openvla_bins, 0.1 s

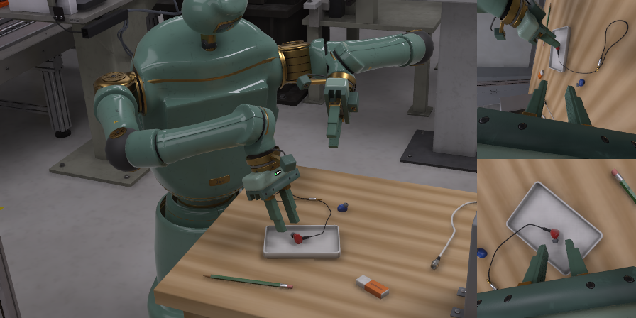R 97 126 1436, 34 91 22, -68 40 -61, 30. L 204 -47 1547, -19 85 -49, 21 52 82, 30. Camera 813, -7 -89 -45

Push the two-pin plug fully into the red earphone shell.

123 117 123 128 128 128 69 128 128 128 128 128 128 70
